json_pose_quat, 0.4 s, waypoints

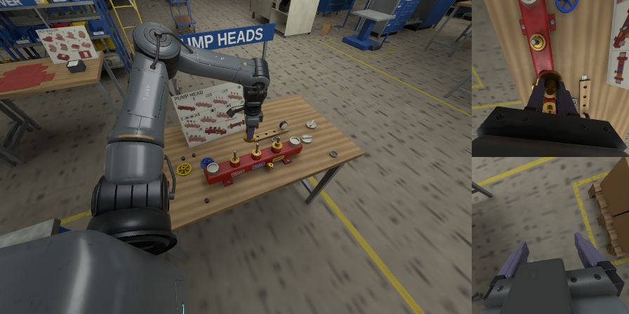R 349 -219 848, 48 0 -88, 0 -100 0, 94. L 388 599 1055, -1 1 -100, 20 98 1, 25. Base. Head 75 52. Camera 180 73 1593, 16 60 -78, 96 -26 0
{"right": {"position": [0.349, -0.219, 0.848], "rotation": [0.001, -0.969, 0.000, -0.245], "gripper": 0.094}, "left": {"position": [0.388, 0.599, 1.055], "rotation": [0.005, -0.098, -0.995, -0.004], "gripper": 0.025}, "base": [0.000, 0.000, 0.000], "head": [1.305, 0.900]}

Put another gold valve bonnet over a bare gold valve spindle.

{"right": {"position": [0.348, -0.219, 0.848], "rotation": [0.002, -0.969, 0.000, -0.245]}, "left": {"position": [0.428, 0.579, 1.037], "rotation": [0.000, 0.065, -0.998, -0.001], "gripper": 0.014}, "head": [1.304, 0.901]}
